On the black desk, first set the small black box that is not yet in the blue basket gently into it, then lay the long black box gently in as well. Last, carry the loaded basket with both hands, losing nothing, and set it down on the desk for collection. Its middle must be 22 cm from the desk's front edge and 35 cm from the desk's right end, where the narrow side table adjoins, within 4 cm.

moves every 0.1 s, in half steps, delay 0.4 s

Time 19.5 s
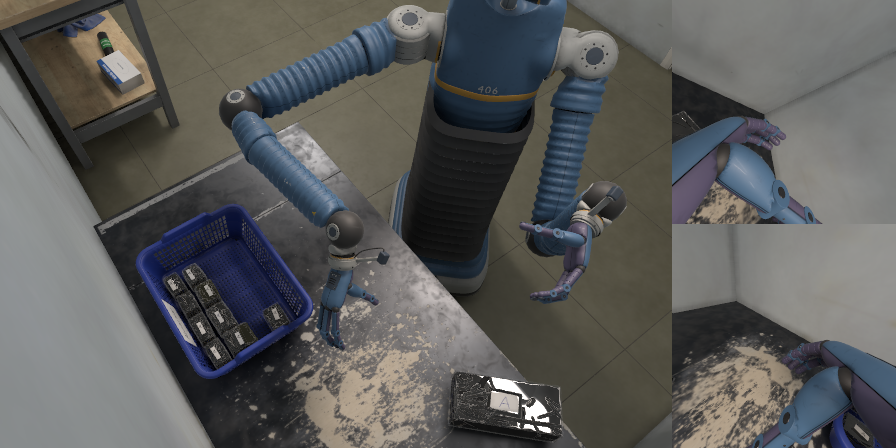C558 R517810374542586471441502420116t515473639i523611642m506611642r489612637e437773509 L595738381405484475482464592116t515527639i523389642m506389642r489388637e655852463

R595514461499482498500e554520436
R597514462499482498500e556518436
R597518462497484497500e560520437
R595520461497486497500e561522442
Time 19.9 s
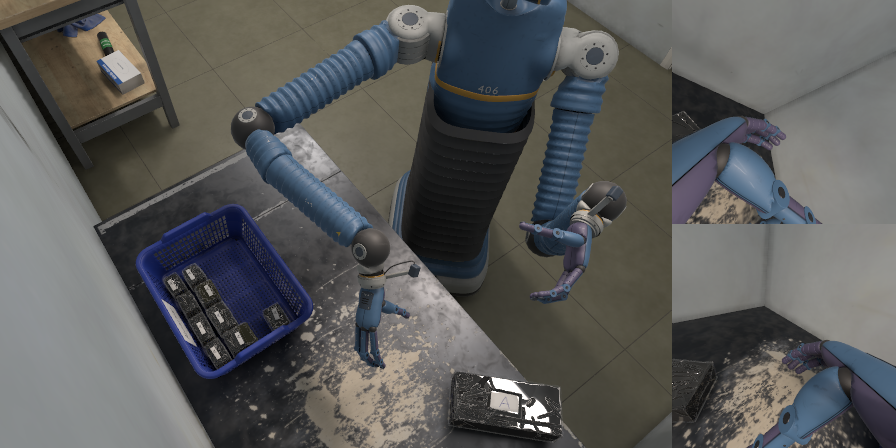C558 R538812365548584476452502412116t515473639i523611642m506611642r489612637e446776496 L595738381405484475482464592116t515527639i523389642m506389642r489388637e655852463

R595518461497486497500e565520443
R595522461499484498500e569522444
R595522461497486497500e573518443
R595522461496486499500e574520447
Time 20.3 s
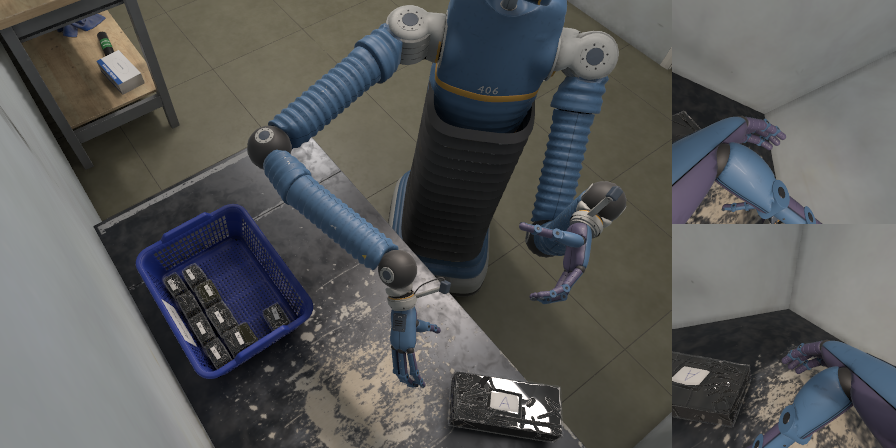C558 R559817357552583481464502407116t515473639i523611642m506611642r489612637e459779483 L595738381405484475482464592116t515527639i523389642m506389642r489388637e655852463

R593522463498486499500e577522450
R590522464499486498500e579520453
R583518468497488497500e575518458
R562512475496492499500e560514468
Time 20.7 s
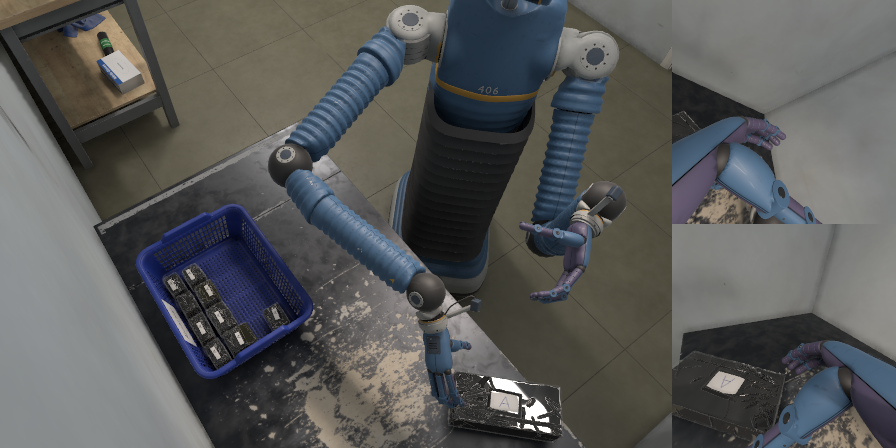C558 R579822348555582486475501403116t515473639i523611642m506611642r489612637e473782471 L595738381405484475482464592116t515527639i523389642m506389642r489388637e655852463

R541506484498494499500
R520500493
R506498500
hold
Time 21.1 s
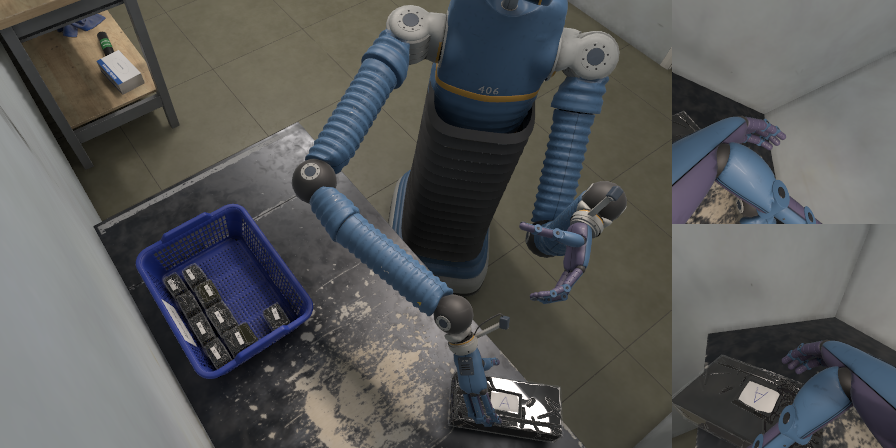C558 R596827341558581491484500401116t515473639i523611642m506611642r489612637e488785462 L596738381405484475482464592116t515527639i523389642m506389642r489388637e655852463

hold
hold
hold
hold
R499496504
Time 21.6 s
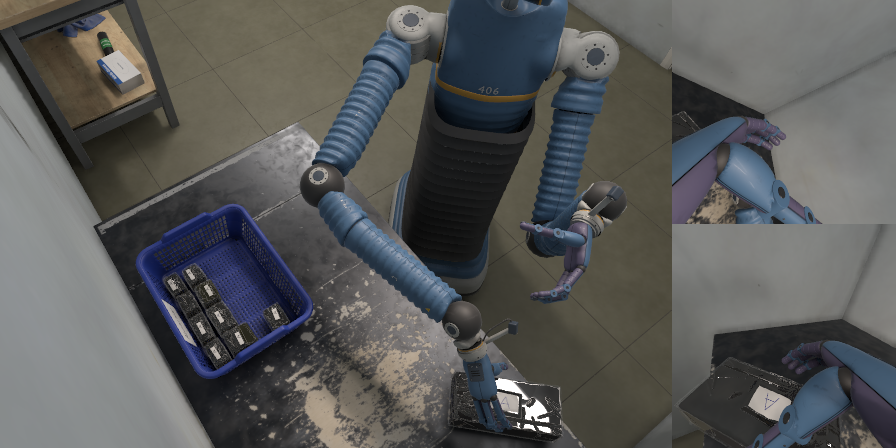C558 R599828340558581491485500401116t515473639i523611642m506611642r489612637e490786461 L596738381405484475482464592116t515527639i523389642m506389642r489388637e655852463

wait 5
Rt500497499i500503498m500501499
Rt500491496i500511493m500507496r500504498
Rt500483489i500518488m500514491r500511494
Rt500482486i500517487m500514489r500517488
Rt501487488i500513489m500515488r500518486
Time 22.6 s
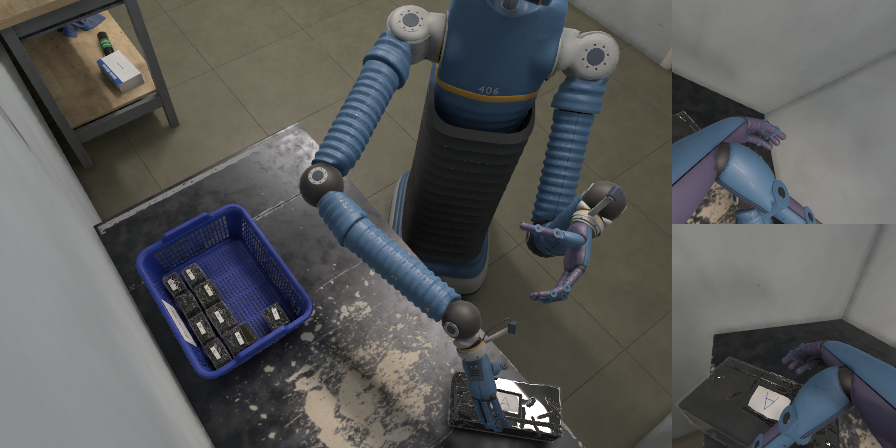C558 R599828340558581491485500401116t515473639i523611642m506611642r489612637e490786461 L596738381405484475482464592116t515527639i523389642m506389642r489388637e655852463

Rt501494493i500507494m500511491
Rm500507495r500507495
Rt500499499r500503498
R501500502t500500501i500499501m500499501r500499501
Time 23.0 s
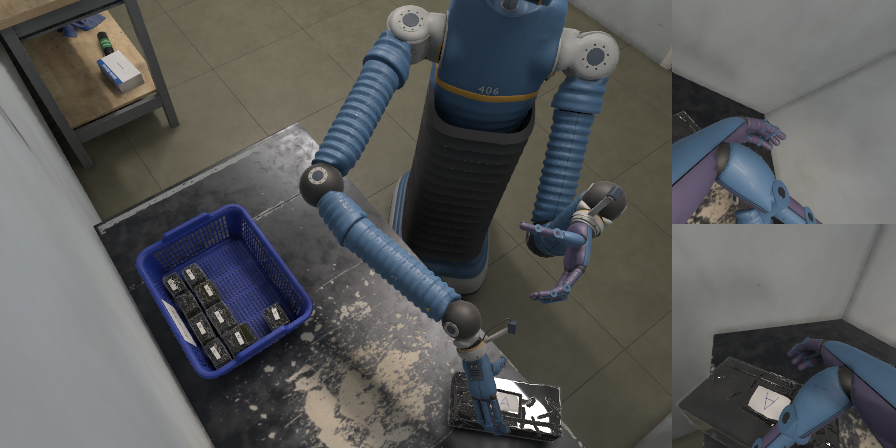C558 R599828340558581491485500401116t515454626i523630629m506626631r489626628e490786461 L596738381405484475482464592116t515527639i523389642m506389642r489388637e655852463

R506514500t499503504i500495505m500496505r500494505
R511532497500498500500t500506507i500492507m500492507r500491507
R515546498t500509508i500490508m500490508r500490508
R515550498t500510508i500489508m500489508r500495504e524528496
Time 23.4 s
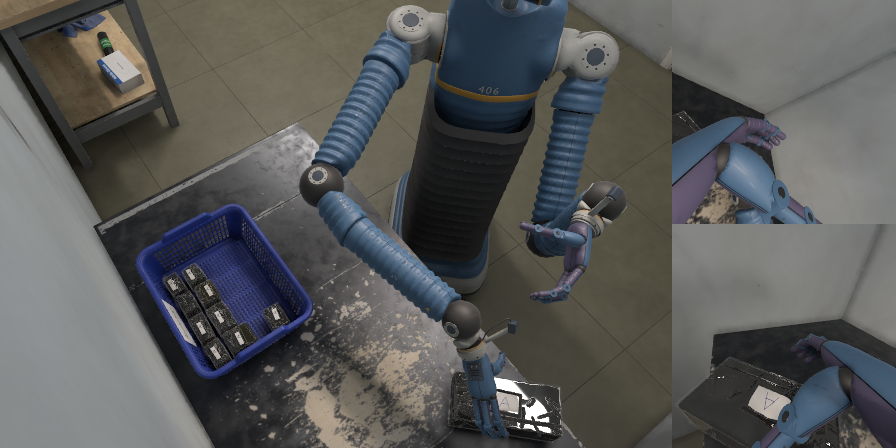C558 R599828340558581491485500401116t516451622i523635625m506635625r489636621e490786461 L596738381405484475482464592116t515527639i523389642m506389642r489388637e655852463

R515542500t500503501i500498501m500499500r500495504e522522496
R511528499t500497497i500499500m499500500r500499501
R506514500t500499500i500498502m500498502r500496502
R503504503t500501502
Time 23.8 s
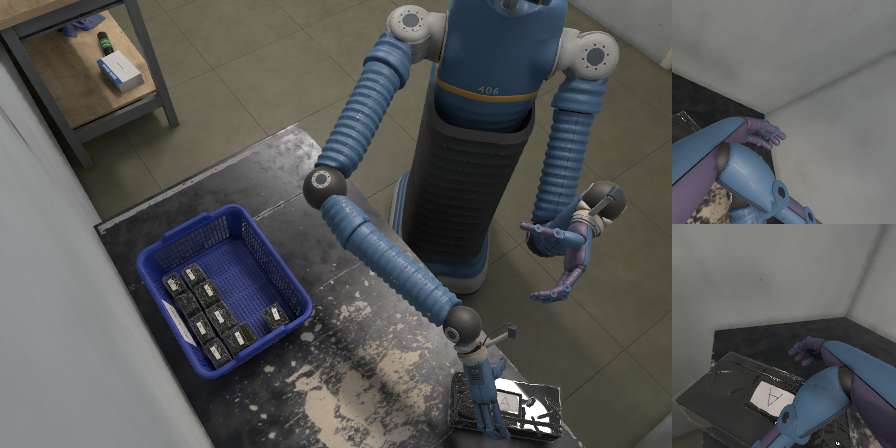C558 R601836339558581492486500401116t516458630i523625633m506625633r489625629e493791461 L596738381405484475482464592116t515527639i523389642m506389642r489388637e655852463

Rt500503502i500497502
Rt499502500m500499500
Rt499504502i500495501m500497500r500496503
Rr500494504
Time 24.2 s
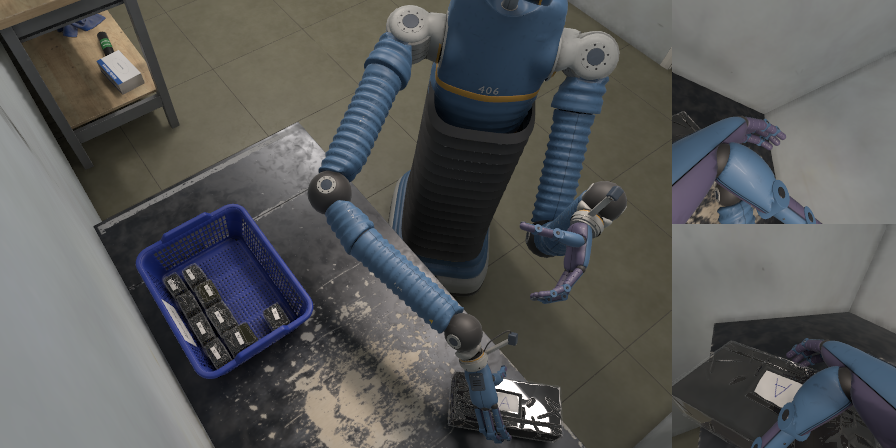C558 R603842338558581492486500401116t516460632i523621636m506622636r489621631e495793461 L596738381405484475482464592116t515527639i523389642m506389642r489388637e655852463

hold
Ri500499501
Rt500501501i500499501m500499501r500499501
Rt500503501i500498501r500499501
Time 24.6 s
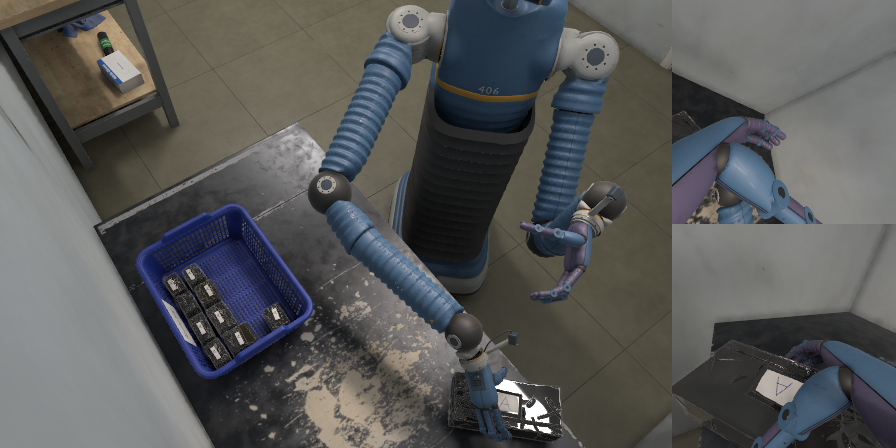C558 R603842339558581492486500401116t515464634i523617638m506618637r489618634e495793461 L596738381405484475482464592116t515527639i523389642m506389642r489388637e655852463

Rt500507502i500493503m500494503r500497501
Ri500494503m500494503r500494501
Rt500505502i500494503
R501496502t500504502i500495502r500498501
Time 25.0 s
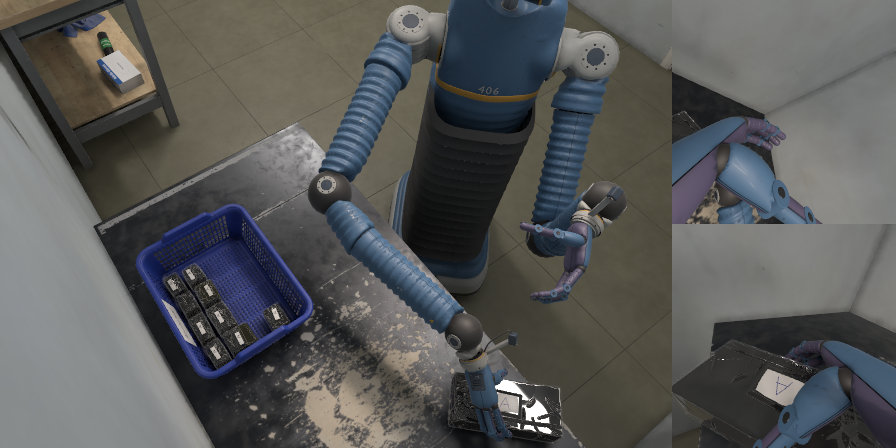C558 R603842339558581492486500401116t515468636i523614639m506617638r490614636e495793461 L596738381405484475482464592116t515527639i523389642m506389642r489388637e655852463

Rt500506503i500494502m500497502r500498501
Rt500507503i500493502
Rt499507503i500492502m500495501r500498500
Rt499508503i499490502
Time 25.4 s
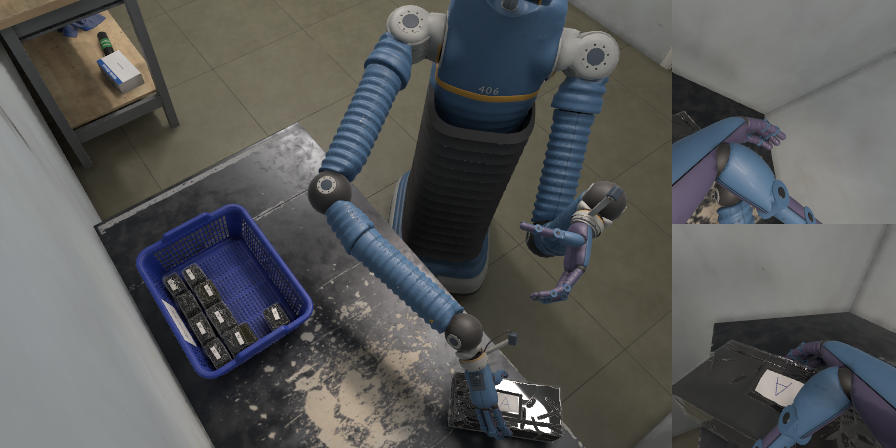C558 R603842339558581492486500401116t515472637i523611642m506611641r490610637e495793461 L596738381405484475482464592116t515527639i523389642m506389642r489388637e655852463

Rt498509502i499489502m500494500
Rt498511503
Ri500487502m500493501
Rt498509502i500486502m500492501r500496501
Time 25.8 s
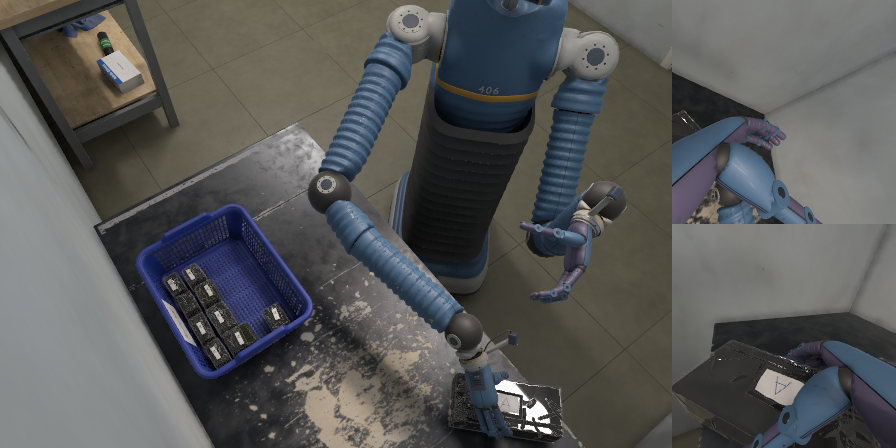C558 R603842338558581492486500401116t516473639i523612642m506612642r490612637e495793461 L596738381405484475482464592116t515527639i523389642m506389642r489388637e655852463

R501496502
R501482502t498510503i499485503m500491501r500495501
R501464502t498510503i499484503m500490501r500494501
R501436502t500511503i499483503
R499416502t501514504e498462491
R499422502t502515504m500490501e500464492
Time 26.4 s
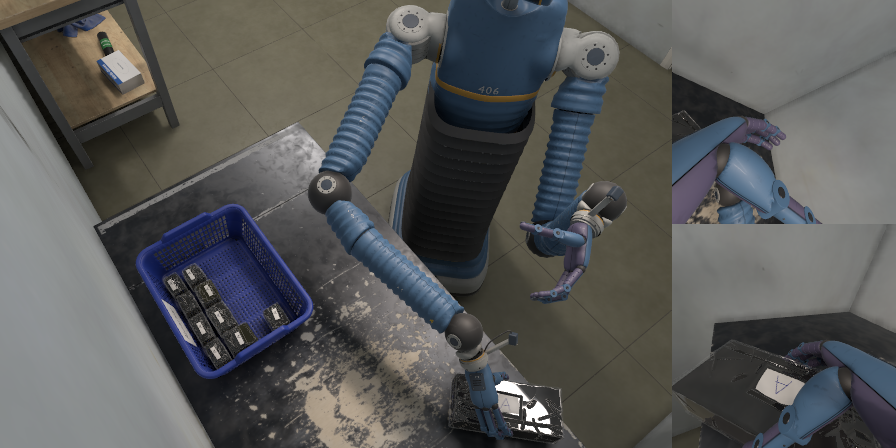C558 R603841339558581492486500401116t515478640i523612642m506612642r489612637e495792461 L596738381405484475482464592116t515527639i523389642m506389642r489388637e655852463

R499446502t501516504i499482503m500489501e503478495
R499470502e505492495
Rt499517504i500480503m500488501r501493501e505498497
hold
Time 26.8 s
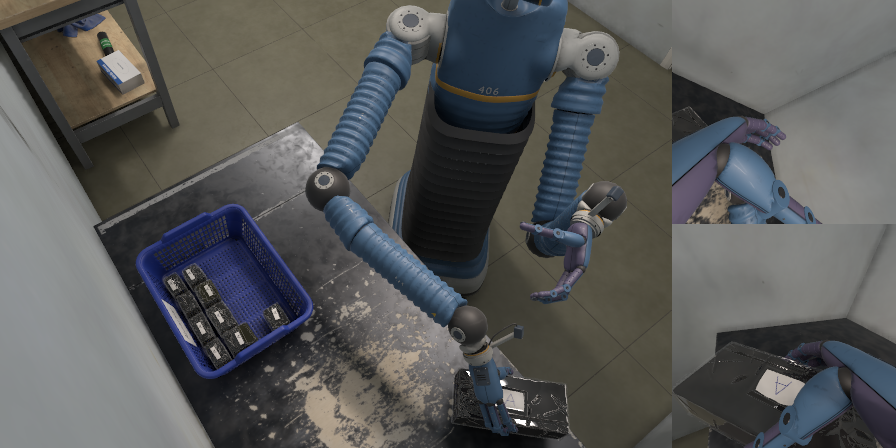C558 R603827339558581492486500401116t515477640i523612642m506612642r489612637e493786460 L596738381405484475482464592116t515527639i523389642m506389642r489388637e655852463

hold
R489480510
R474464518500504500500
R454442525500506500500
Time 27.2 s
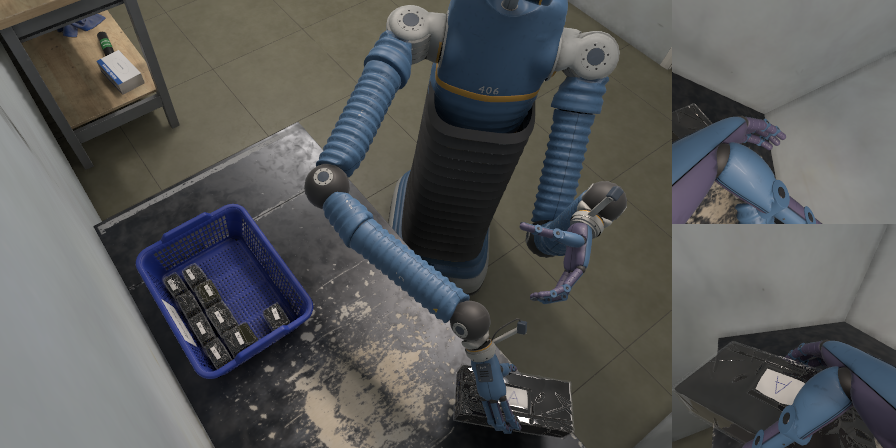C558 R603824338558581492486500401116t515477640i523612642m505613642r489613637e493784459 L596738381405484475482464592116t515527639i523389642m506389642r489388637e655852463

R444430533498508499500t499516504m501487501r500492502e449472521
R432426536498510499500e441468528
R429432541500510500500e437470535
R422440545501510498500
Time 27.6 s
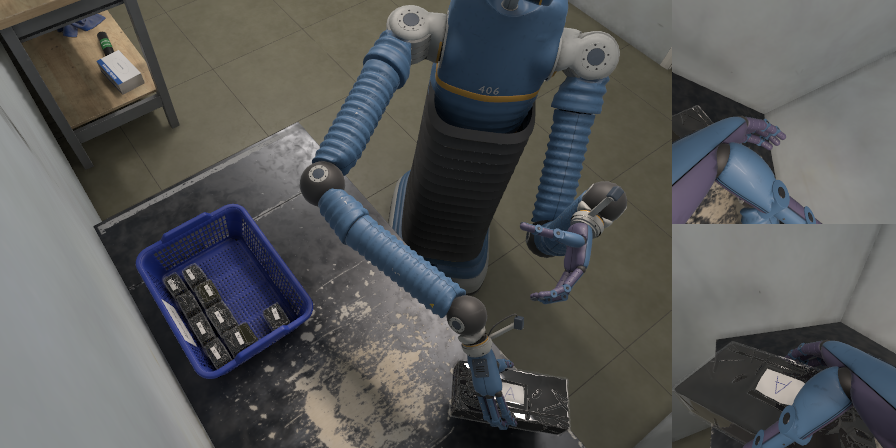C558 R598819341558581491484500401116t515477640i523612642m506613642r489613637e487782462 L596738381405484475482464592116t515527639i523389642m506389642r489388637e655852463

R417452548502510501500
R410470549502510501500e432492552
R410480550500512500500e431494558
R407490552500512500500e434500561
